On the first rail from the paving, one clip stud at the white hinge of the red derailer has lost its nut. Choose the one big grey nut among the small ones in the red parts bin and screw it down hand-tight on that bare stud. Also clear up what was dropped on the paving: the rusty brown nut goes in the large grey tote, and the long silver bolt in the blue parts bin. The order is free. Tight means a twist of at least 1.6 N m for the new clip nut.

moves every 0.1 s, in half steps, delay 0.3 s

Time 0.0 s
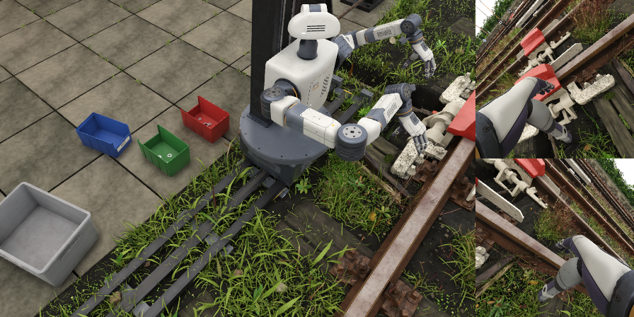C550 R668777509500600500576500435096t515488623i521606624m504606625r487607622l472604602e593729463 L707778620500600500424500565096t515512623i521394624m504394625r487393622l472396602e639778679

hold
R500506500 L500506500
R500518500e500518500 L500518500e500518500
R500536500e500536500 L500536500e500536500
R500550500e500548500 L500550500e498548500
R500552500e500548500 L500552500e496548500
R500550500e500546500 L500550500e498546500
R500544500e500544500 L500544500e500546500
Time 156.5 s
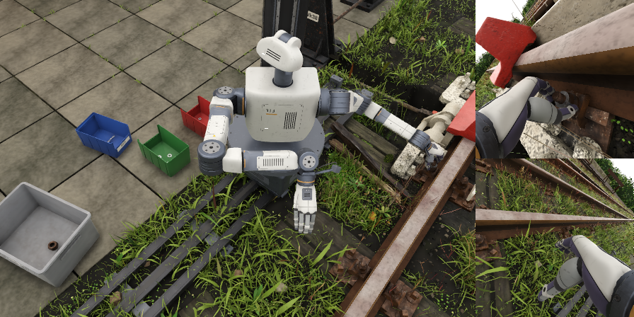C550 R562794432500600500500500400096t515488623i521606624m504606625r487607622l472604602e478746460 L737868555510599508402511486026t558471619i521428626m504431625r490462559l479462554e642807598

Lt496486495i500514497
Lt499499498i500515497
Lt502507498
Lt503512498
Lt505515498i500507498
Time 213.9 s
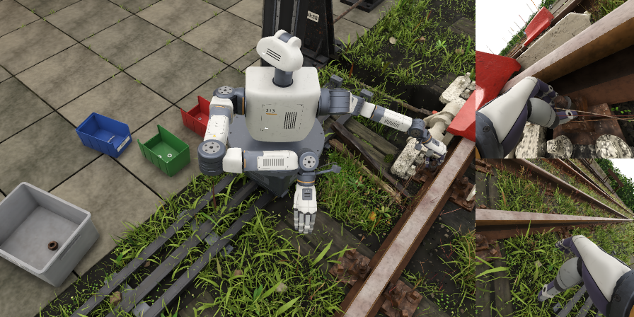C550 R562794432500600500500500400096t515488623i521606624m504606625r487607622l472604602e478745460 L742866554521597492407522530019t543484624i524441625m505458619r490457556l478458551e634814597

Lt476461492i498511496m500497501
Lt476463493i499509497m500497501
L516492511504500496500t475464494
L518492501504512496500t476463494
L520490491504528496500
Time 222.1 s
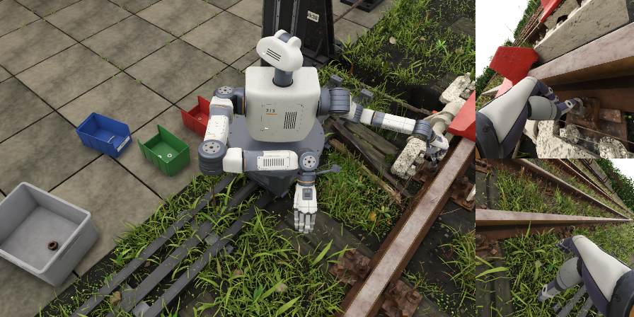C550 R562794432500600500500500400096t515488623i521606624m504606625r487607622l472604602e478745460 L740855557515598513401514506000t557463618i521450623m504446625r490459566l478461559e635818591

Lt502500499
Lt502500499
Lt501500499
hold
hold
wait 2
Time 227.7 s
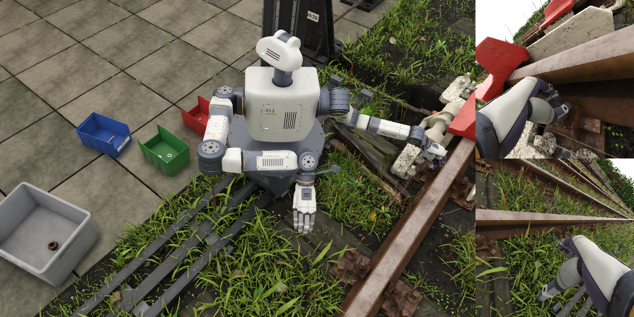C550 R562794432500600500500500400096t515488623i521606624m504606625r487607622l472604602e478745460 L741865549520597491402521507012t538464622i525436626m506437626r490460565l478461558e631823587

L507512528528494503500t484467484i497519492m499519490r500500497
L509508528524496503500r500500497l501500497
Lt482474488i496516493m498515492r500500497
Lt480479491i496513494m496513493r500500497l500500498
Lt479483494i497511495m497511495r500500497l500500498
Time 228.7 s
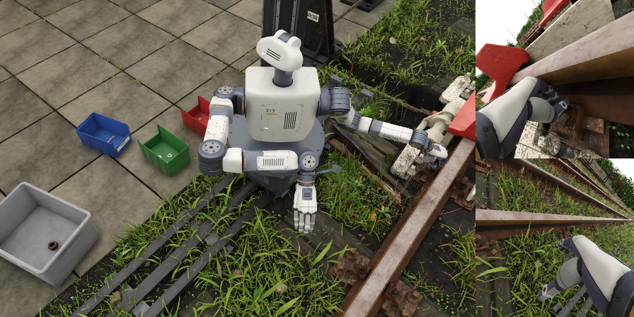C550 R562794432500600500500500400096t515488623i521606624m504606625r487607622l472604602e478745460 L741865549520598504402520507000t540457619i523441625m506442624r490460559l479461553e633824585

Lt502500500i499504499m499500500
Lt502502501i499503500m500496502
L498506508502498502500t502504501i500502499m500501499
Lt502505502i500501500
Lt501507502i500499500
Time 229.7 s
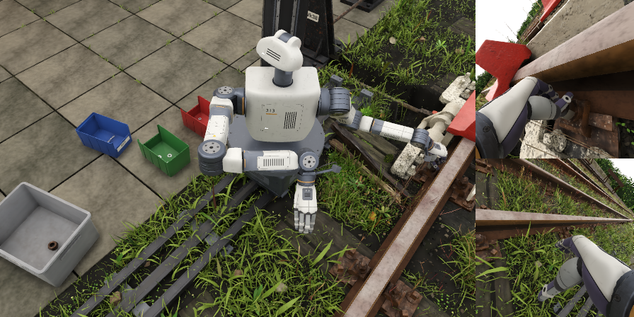C550 R562794432500600500500500400096t515488623i521606624m504606625r487607622l472604602e479745460 L742866553518598509402517505000t560453611i523441624m506450620r490459558l479461553e634823585

L502500500t506498496
Lt497505505i497505500m498493505
Lt495513509i496508499
Lt495512508i498504500
Lt496508505i500502501
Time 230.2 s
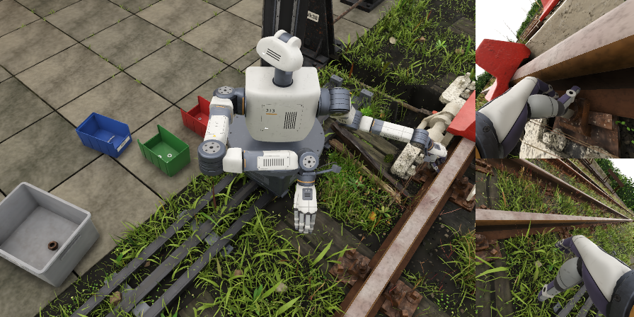C550 R562794432500600500500500400096t515488623i521606624m504606625r487607622l472604602e478745460 L742867554517598509402517506000t575454604i522442624m506448621r490459558l479461553e634823585

Lt496503503i501500501
Li502499501
Li502499500
Li502498499
Li502495500
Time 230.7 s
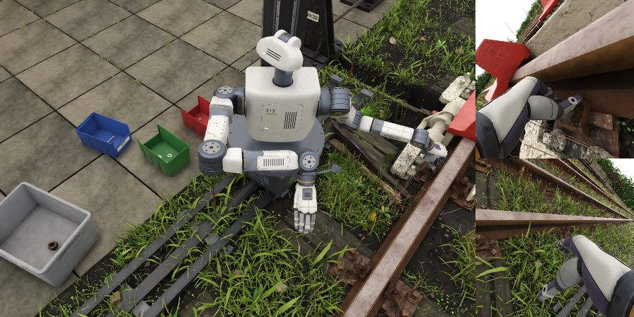C550 R562794432500600500500500400096t515488623i521606624m504606625r487607622l472604602e478745460 L742866554518598509402517506007t567466613i521443626m504443625r490459558l479461553e634823585

Li500496499
Li498500499
Li498503499
Li499503500
hold
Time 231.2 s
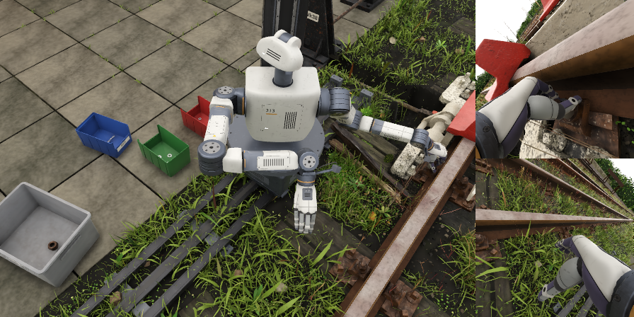C550 R562794432500600500500500400096t515488623i521606624m504606625r487607622l472604602e478745460 L742866554518598509402517506009t567466614i522439625m504443625r490459558l479461553e634823585

L498500502502500500500i500501500
L498500508504498498500i500501500
L496500512506498498500
L492502512506498496500
L490502510506500498500
L488504506
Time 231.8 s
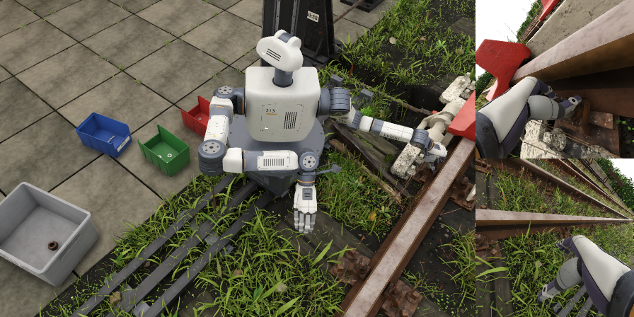C550 R562794432500600500500500400096t515488623i521606624m504606625r487607622l472604602e478745460 L742866555518598511402518505008t567466614i521443625m504443625r490459558l479461553e633823585

L492504504502500500500t499501501i500502500
Lt500501500
Lt502501499i499504500
L500500500t502500499
Lt502499500i499504499
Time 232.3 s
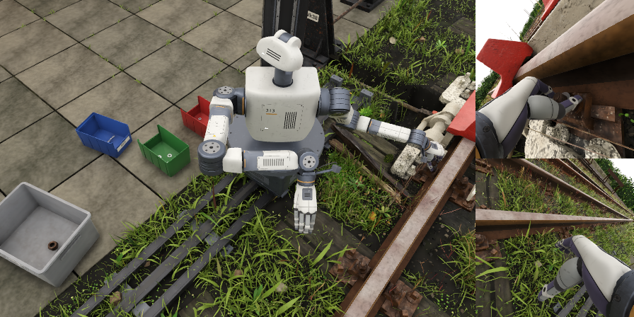C550 R562794432500600500500500400096t515488623i521606624m504606625r487607622l472604602e478745460 L740867556520597514402519505009t568466613i521442626m504443625r490459558l479461553e631824586

Lt489500506i503502499m502499500r500500508l500500507
L500500496502502500500t464500512
L500500494502504500500t447496511i503499500m502500500
L500502494502506500500t452488506i501505499m501503499r500500501l501500500
L500504494502508500500t467480501i500508498r500500497l501500497
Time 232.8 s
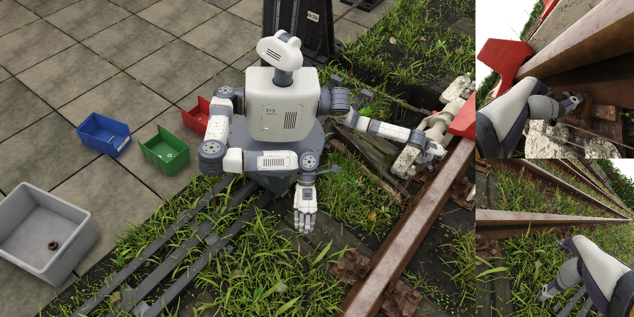C550 R562794432500600500500500400096t515488623i521606624m504606625r487607622l472604602e478745460 L740867557520597514402519505009t567468615i522445625m505442625r490460562l479461556e631824586

L502510500t482477497
Lt498489497r500500497l500500497
Lt500494498i498511497m500499500r500500497
Lt499496499i499509498r500499498l500499498
Lt499499500m500498501r500499500l500499500
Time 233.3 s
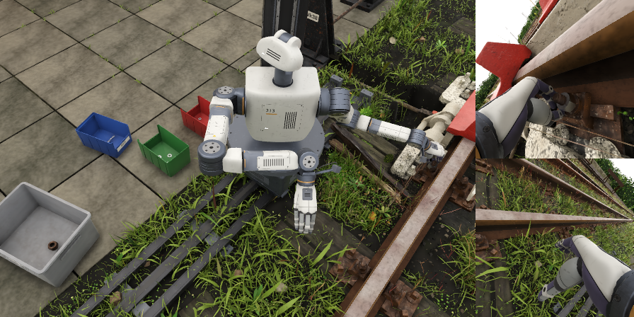C550 R562794432500600500500500400096t515488623i521606624m504606625r487607622l472604602e479746460 L740867556520597515402519509010t517467625i525438628m506445624r490460562l479461557e631823587

L498496498498498502500i499507498m500498501
L498486498496496502500t500503500i499503498m500495501r500500502l500500502
L498468500494490502500t501506500i499495499m500493500r499500503
L500448500490484502500t501507500i499495499m500493500r499499503l500500502
L496446496488478502500i499498498r500500502l500500502
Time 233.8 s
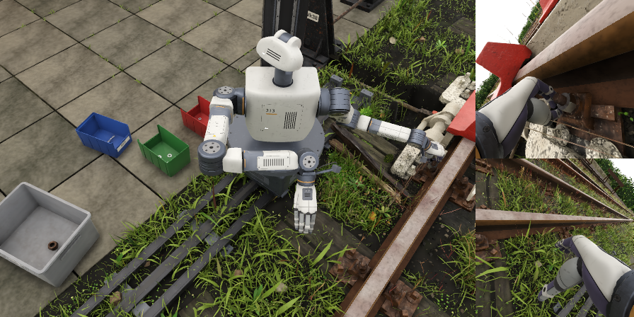C550 R562794432500600500500500400096t515488623i521606624m504606625r487607622l472604602e478745460 L740866556519597514402518508010t514465624i525438628m506442625r490459561l479460556e632823587

L491462486486474503500r500500502
L487480477488472502500t500501500
L485490471490472502500r500501501l500501501
L485494473492476502500r500501501
L487498479492482502500
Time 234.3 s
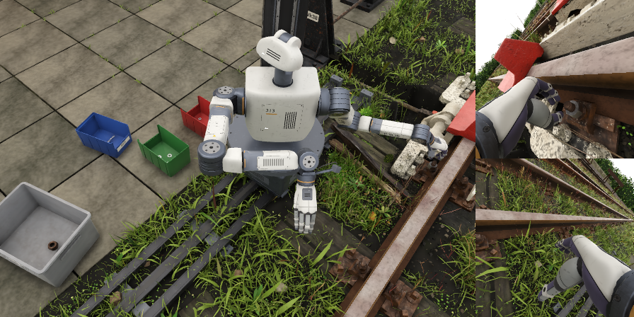C550 R562794432500600500500500400096t515488623i521606624m504606625r487607622l472604602e478745460 L738856553515599507402516487021t515471624i524435625m506435625r490459565l478460558e632826582

L491500486494488500500l501500501
hold
Ll501500500
hold
hold
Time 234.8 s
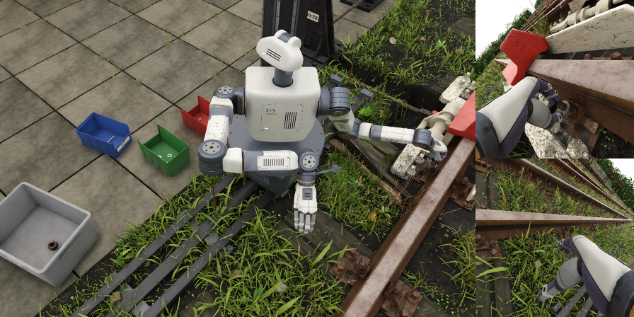C550 R562794432500600500500500400096t515488623i521606624m504606625r487607622l472604602e478745460 L735855548514599504405514472021t515471624i524435625m506435625r490460566l479461560e632829576

Lt500501501i500498501
Lt500510502i499488503m499506496
Lt499524502i497474502m499520476
Lt500534499i496467499m499522459
Lt500530497i493473496m501512462
Li494486496m501501476
Lt500508498m501499489
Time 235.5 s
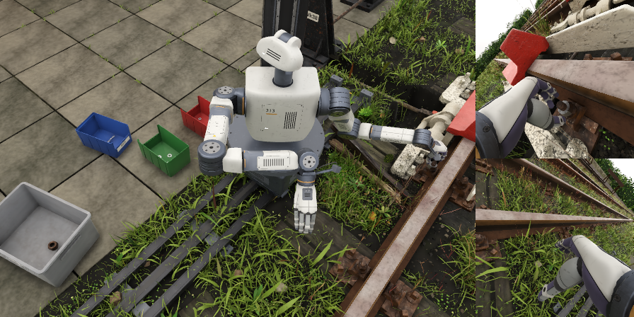C550 R562794432500600500500500400096t515488623i521606624m504606625r487607622l472604602e478745460 L735855548514599504405514472047t515494627i521409628m505455600r490460566l479461560e632829576

hold
hold
L502504500t500495501i499505501m500500499
L502510500t500496501e504498504
L504514500t500492501i500504500
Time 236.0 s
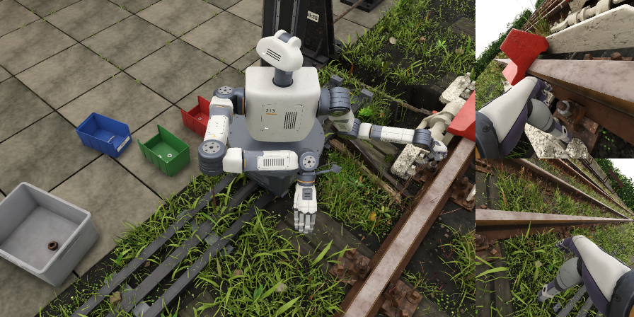C550 R562794432500600500500500400096t515488623i521606624m504606625r487607622l472604602e478745460 L735855548514599504405514472070t515512623i515397625m507456575r490460566l479461560e632829576

L504516502t500493500i500499499
L504516502t500494500
L504518502500502502500t500495500i500496498
L506520500t500494500i500496498
L506518502t500494500i500496498
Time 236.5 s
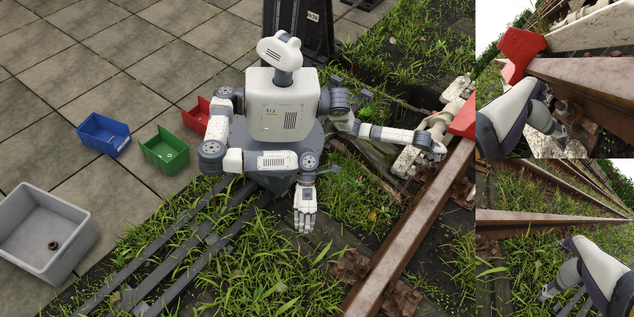C550 R562794432500600500500500400096t515488623i521606624m504606625r487607622l472604602e478746460 L736858549514599504405514472055t515502624i515407627m507456574r490460566l479461560e632829576

L506518502t500495500i500491498
L504518502t500495500
L504516500t500495500
L504516502t500495500
L504514502t500495500
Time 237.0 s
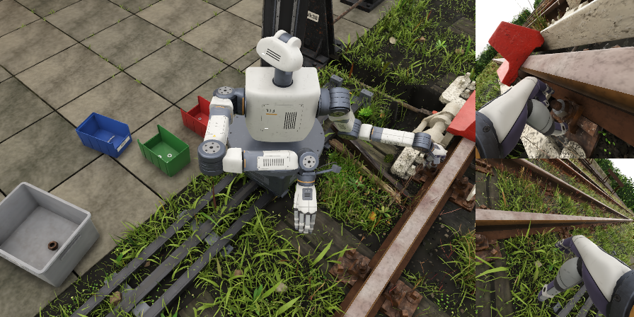C550 R562794432500600500500500400096t515488623i521606624m504606625r487607622l472604602e478746460 L738863549513599504405513473050t515494624i515401626m507456574r490460566l479461560e633829575

L504512502t500496500
L502510502t500496500
L502508502500502500500
Lt500497500
hold
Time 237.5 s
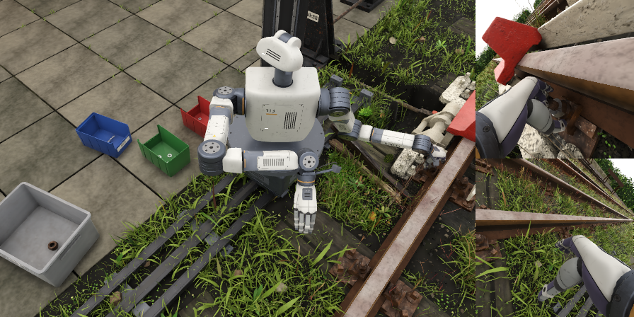C550 R562794432500600500500500400096t515488623i521606624m504606625r487607622l472604602e478746460 L739866549513599504405514473044t515487624i515399625m507457573r490460566l479461560e633830574

L500506500t500498500
Lt500497500i500505501
Lt501483497i501520503m500500499r500500498l500500498
Lt503468491i502537501m500500497r500500497l500500497
Lt504460485i503544495r500500497l501500497
Lt504464486i503530493m500500497r500500497l501499497
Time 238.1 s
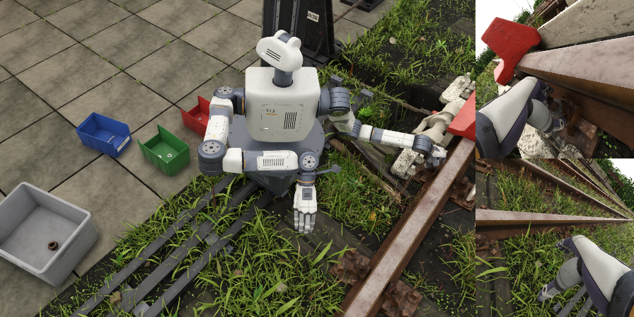C550 R562794432500600500500500400096t515488623i521606624m504606625r487607622l472604602e478746460 L739866549513599504405514474032t515480624i515409628m507457572r490460566l479461559e633829575

Lt506444476i506544474m500500497r500500497
Lt507440473m500500497r500500497l500500498
Lt507442474i506541476m500500497r500500497l500500498
Lt508443471i506542477m500500497l500500498
L504502504502500496500t508442470r500499497l500499498
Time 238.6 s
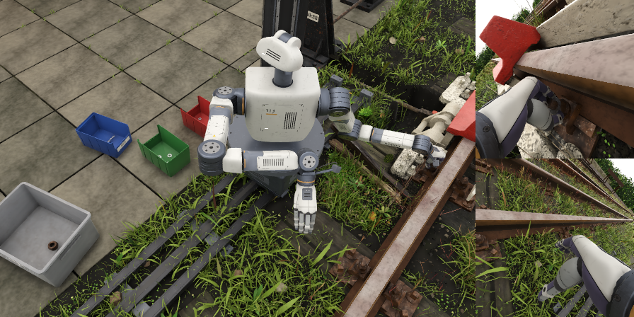C550 R562794432500600500500500400096t515488623i521606624m504606625r487607622l472604602e478746460 L738867549512599503404512474015t515473625i516429627m507456567r490460561l479460555e633829574

L504502504
Li507543479m500499499l500499498
hold
Lm500499499r500499499l500499499
L506502506502508494500
L504500508504520492500
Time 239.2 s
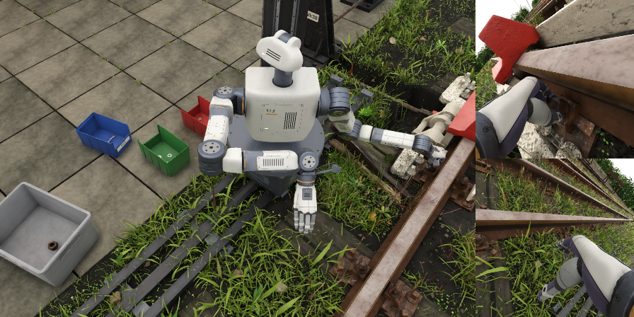C550 R562794432500600500500500400096t515488623i521606624m504606625r487607622l472604602e478746460 L738867549511599503404512473016t514472626i515427626m507455563r490459557l478459551e633829574

L504500512504530490500r499498499
L506500512504536490500
L506502512502538490500
L508502512502540490500
L510504510502540490500t499443468
L510504510500538490500t499444469
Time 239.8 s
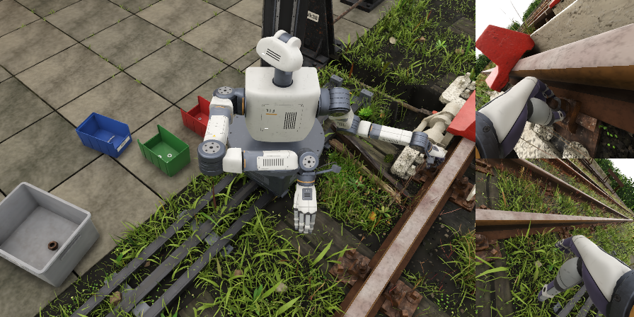C550 R562794432500600500500500400096t515488623i521606624m504606625r487607622l472604602e478746460 L738866550514599501401514494016t521472627i514427626m507455563r490457556l478458551e631825584

L512504508500538490500
L512504506500540490500
L512502504500540490500
L514502501498538490500e527450529
L514500499498530490500e520470511
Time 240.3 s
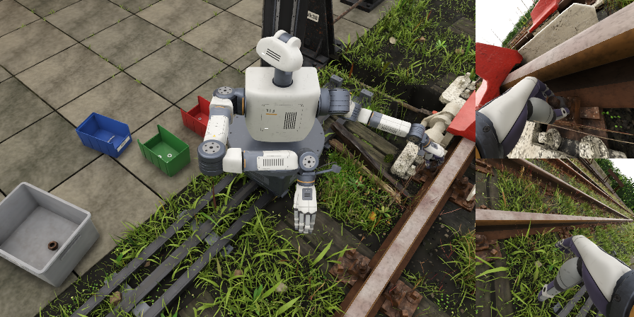C550 R562794432500600500500500400096t515488623i521606624m504606625r487607622l472604602e478746460 L738866551516599495405517527013t532470626i514428626m507455563r490457556l478458551e635813598

hold
L510500494500506492500t482449473
hold
hold
L508500492500490498500t489457480i506533487
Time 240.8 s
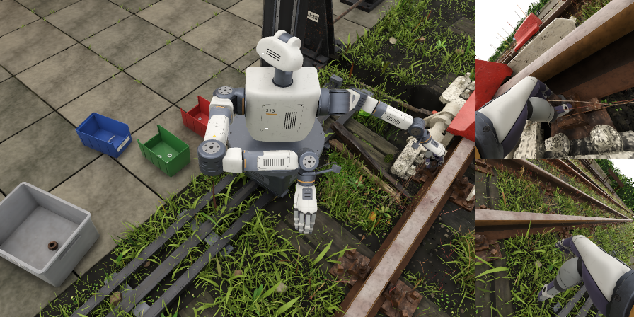C550 R562794432500600500500500400096t515488623i521606624m504606625r487607622l472604602e478745460 L739867552516598491414519548009t541467624i514430625m507455563r490457556l478458551e639805602

L506500490500478500500t495486497i502512498
L504500488500470502500t500501500i500499500
L502500488500470502500t500502499i500496500
L500500490502470504500t501503499i500494500
L500498494502468504500t490518499i500487500m500501505r500502504l500502504
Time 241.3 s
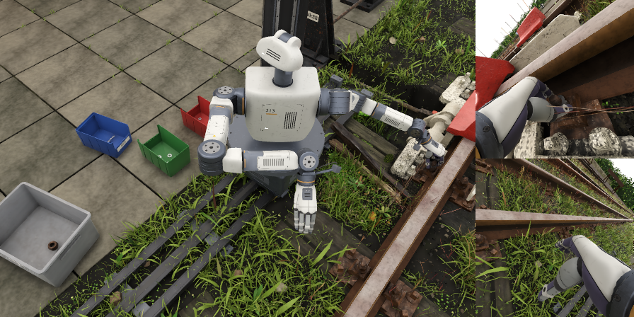C550 R562794432500600500500500400096t515488623i521606624m504606625r487607622l472604602e479745460 L739867552515599493409517537012t540470625i514429625m507455563r490457556l478458551e637809599

L498500496502468506500t479518500i501491500m500501506r500501504l500501503
L498500496502468506500t483510500i501498500m500500506r500502507l501502506
L500498494502470506500t488500500i501506500m500500506r500500504l501500503
L500498494502472506500t492496500i500507500m500501505r500500503l500500503
L500500496502482504500r500500502l500500502
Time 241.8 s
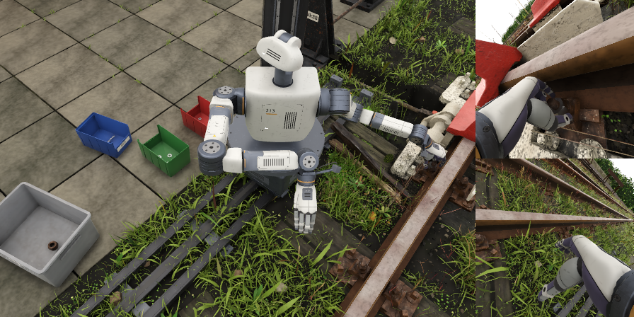C550 R562794432500600500500500400096t515488623i521606624m504606625r487607622l472604602e478745460 L739867550512599498401512511034t524486624i515418625m507456568r490459560l478460555e634819590

Lt496498500m499500503r500500502
Lm499500503r500500502
Ll501500501
Lm500499503r500501501
Lt500496500i500505500m500499502
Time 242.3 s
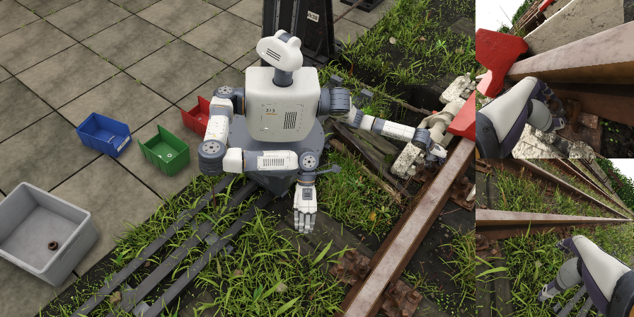C550 R562794432500600500500500400096t515488623i521606624m504606625r487607622l472604602e478745460 L739866549510600501400510497026t515482624i515424625m506457573r490459565l479460559e635822586

Lm500499501r500501501
Lt500496500i500505500
Lt500496500i500501500
Li501505499
Lt501488498i502514497m500500499r500499498l500500498
Lt502479495i503523494m500500497r500500497
Lt502477493i503524493r500500497l501500497
Lt501476493i503525492m500500497r500500497
Lm500500497r500500497l501499498
Lm500500497r500500497l500500498
Lm500500497r500500497l500500498
hold
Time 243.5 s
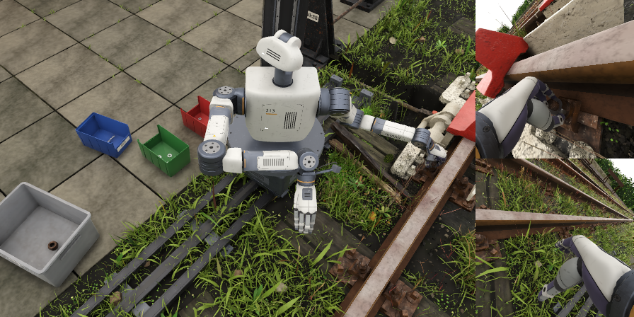C550 R562794432500600500500500400096t515488623i521606624m504606625r487607622l472604602e478745460 L739866550509600501400509497019t516477624i515429625m506457569r490460562l479460556e635822586

L500502500500502500500m500500497r500499497l500499498
L500502502500512500500
L500504506500524498500
L502504508500532498500m500499498r500499499l500499498
L502504508500536496500
L504504508500540496500t495477493m500499499r500499499
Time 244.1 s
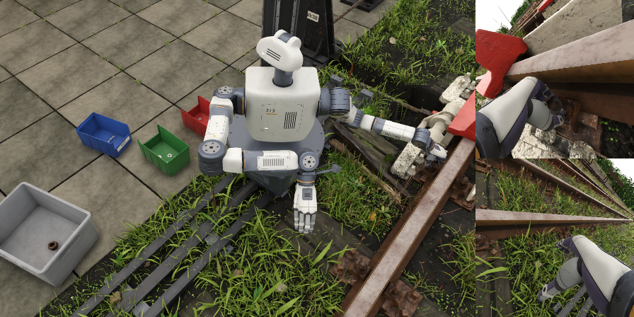C550 R562794432500600500500500400096t515488623i521606624m504606625r487607622l472604602e478745460 L739866550509600500400509503019t517477624i514429625m506457564r490459558l478459552e635820588

L504504508500540496500
L504504508500542494500t488476493r499499499
L506504506498542494500
L506504506498544494500t482476493r500499499e517474513
L508504504498544492500t478476493
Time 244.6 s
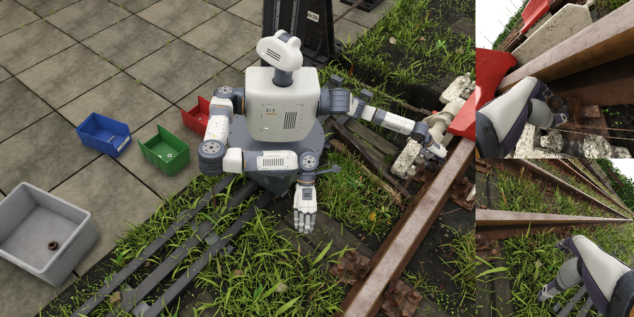C550 R562794432500600500500500400096t515488623i521606624m504606625r487607622l472604602e478745460 L739866551511599496407512533019t527477624i514430625m506455563r490458556l478458551e638810598

L508504502498544492500e514500489
L508502502498542494500i505525492
L504500492496530496500t492480493i504521493
Lt509491498i503519494
hold
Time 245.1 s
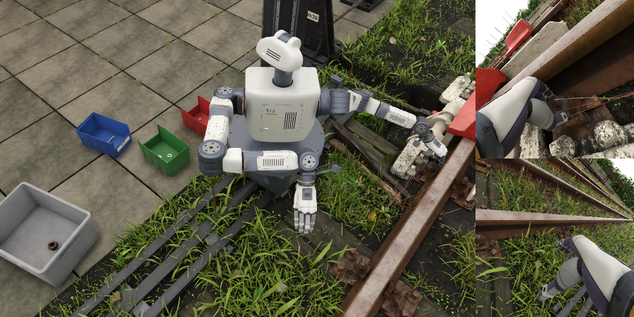C550 R562794432500600500500500400096t515488623i521606624m504606625r487607622l472604602e479746460 L741867553514599490424517563006t510467622i515436624m506455563r490457556l478458550e643807598

Lt509493499i503519493
Lt509491498i504520493
L494502496498496502500t508494498i503516494m500500501r500500501l500500501
L496502506498484502500t507506502i501503498m500501505r500501504
L497504514498474502500t506521504i498488501m500501509r500502508l501502505
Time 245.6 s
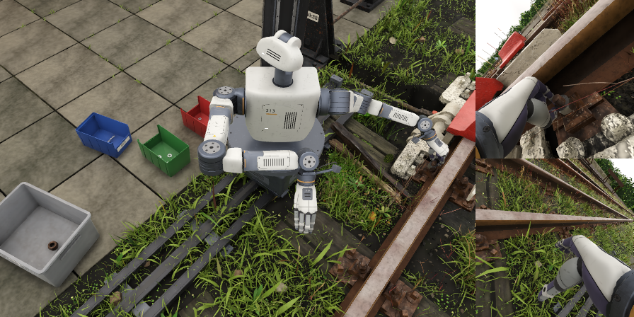C550 R562794432500600500500500400096t515488623i521606624m504606625r487607622l472604602e479745460 L742866553514598488430519569000t508458620i516440624m506455563r490457556l478458550e643807597

L493502514498466500500t504526505i498481502m500501506r500502505l501503508
L492500510500462500500t502521503i499482502r500500502e468520505
L492498504502462502500t501510501i500492500m500500502r500500502e468536489
L494500502502460504500t500503500i500498500m500500504
L492498500502460504500
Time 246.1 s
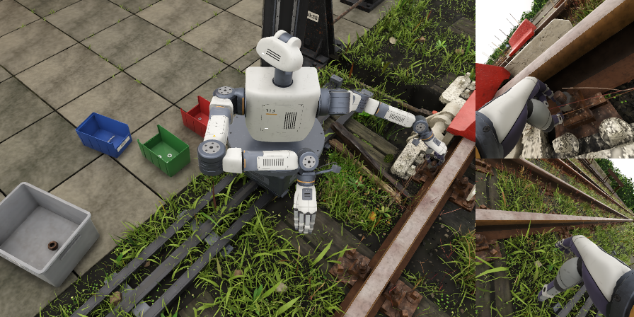C550 R562794432500600500500500400096t515488623i521606624m504606625r487607622l472604602e478745460 L741867555516598490416519550025t515481624i515425625m506457570r490459562l479461558e638808600

L492498496502460504500r500500502
L492500492502462506500
L494500488502462508500
L495500482500466508500
L499500478500474506500
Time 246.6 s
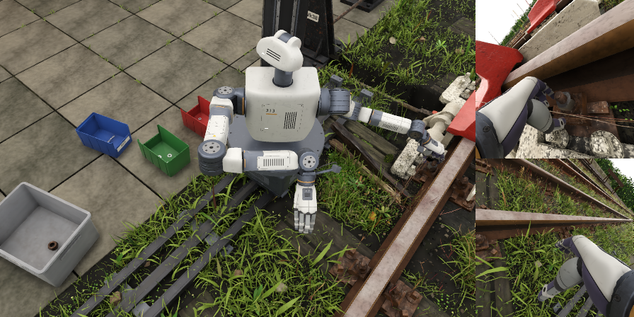C550 R562794432500600500500500400096t515488623i521606624m504606625r487607622l472604602e478745460 L739867555514599497403514518029t515484624i515422625m506457574r490459565l479461559e632819592

L501498478502486506500r500501501
L501498482502494504500
L499500486
L500502488
hold
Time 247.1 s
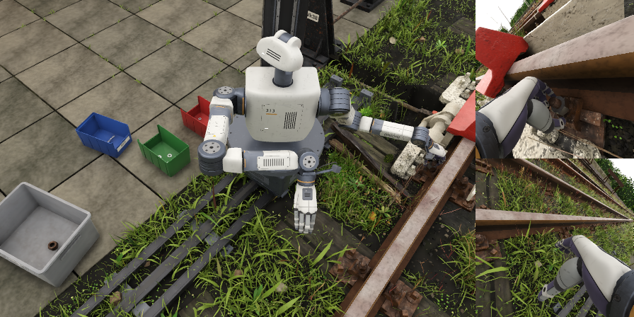C550 R562794432500600500500500400096t515488623i521606624m504606625r487607622l472604602e479745460 L739866551509600500400509499029t515484624i515422625m506457574r490460566l479461559e634824584

hold
Lm500499502
hold
Lt500495500i500505500
Lm500500501
Lt500495500i500505500
Lt500496500i500505500
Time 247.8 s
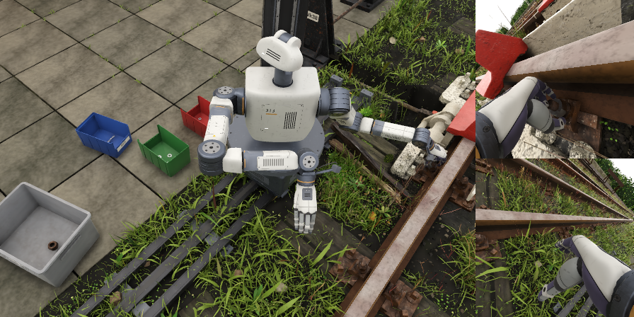C550 R562794432500600500500500400096t515488623i521606624m504606625r487607622l472604602e478746460 L739866549509600500400509499028t515483624i515424625m506457573r490460566l479461559e634824583

Lt500496500i500501500
Lt500499500i500502500
Lt501483496i502518495m500500499r500499498l500499499
Lt503467488i505534487m500500497r500500497l501500498
Lt505456481i508543479r500500497l501500497
Lt504458481m500500497r500500497l501500497
Lt504458481i508543479m500500497r500500497
Lm500500497r500500497l500500498
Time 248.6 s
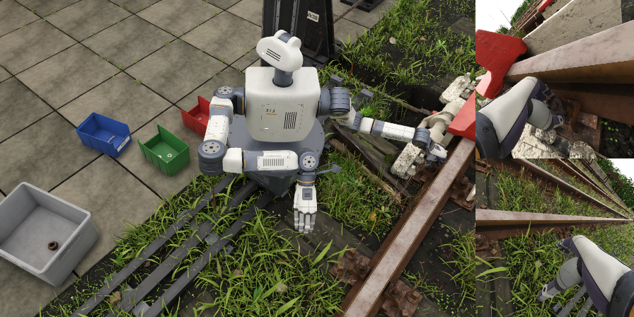C550 R562794432500600500500500400096t515488623i521606624m504606625r487607622l472604602e478746460 L739866549509600500400509499018t516476624i514429625m506457571r490460564l479461558e634824583

Lm500500497r500500497l500500498
hold
Lm500500497r500499497l500499498
hold
hold
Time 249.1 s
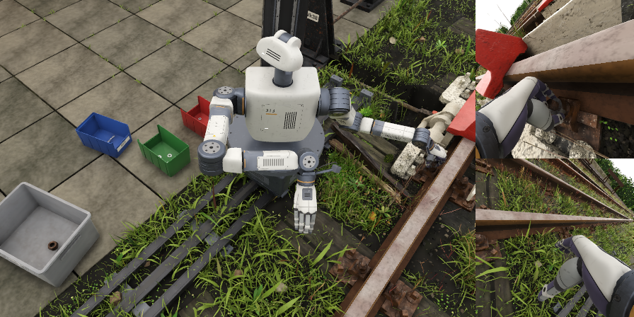C550 R562794432500600500500500400096t515488623i521606624m504606625r487607622l472604602e478745460 L738866549509600500400509499017t516475624i515429625m507456566r491460559l479461554e634824583

L502502502500510498500t503459481i508544478m500499498r499499499l500499499
L504500506500518494500
L504500506500526494500
L504500506500530494500i508544479m500499500r500499499l500499499
L506500506500534494500
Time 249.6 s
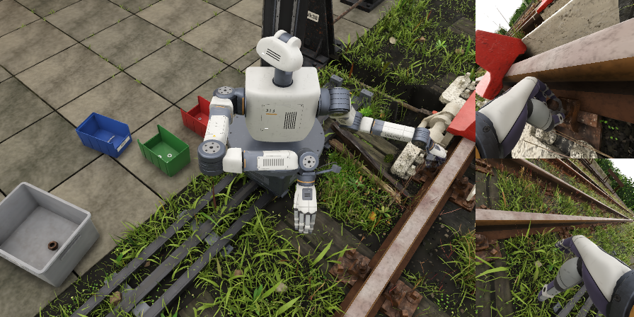C550 R562794432500600500500500400096t515488623i521606624m504606625r487607622l472604602e478745460 L739866550510599500401510504018t518476624i514429625m507456563r490459557l478459552e634823585

L506500504500538494500t496458481r500499499
L508500504498540494500
L508500504498538492500
L506498502498526494500t488458481i508544478
hold
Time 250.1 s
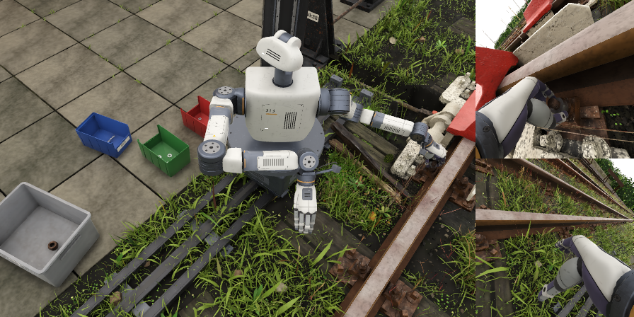C550 R562794432500600500500500400096t515488623i521606624m504606625r487607622l472604602e478746460 L739866551512599496406512532018t527475624i514430625m507455563r490458556l478458551e636815594

L506498498500506496500t483459481r500499500
Lt482458481
Lt481458480
Li505508501
hold
Li505509500
Li502511499
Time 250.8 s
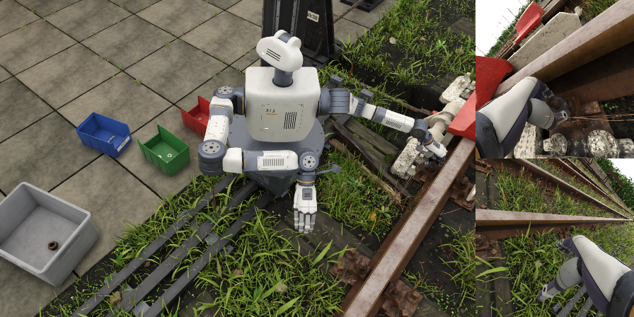C550 R562794432500600500500500400096t515488623i521606624m504606625r487607622l472604602e478745460 L739866551512599494409514540017t531475623i514430625m507455563r490457556l478458551e637812596

Li502510500
hold
Li503509500
L516496509
hold
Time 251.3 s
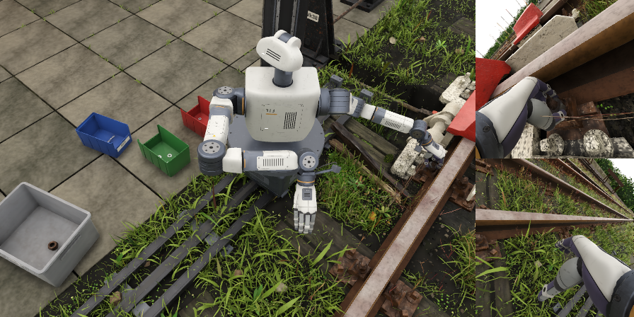C550 R562794432500600500500500400096t515488623i521606624m504606625r487607622l472604602e478745460 L738867549512599493410514542015t523471623i521428628m507455563r490457556l478458551e636812597

hold
L510498506502488496500t493469486i500506499
L504500502502472498500t496490497i500502500
L506500500502464500500t500502500i499499500
L508500500502462502500t501504500i499498499
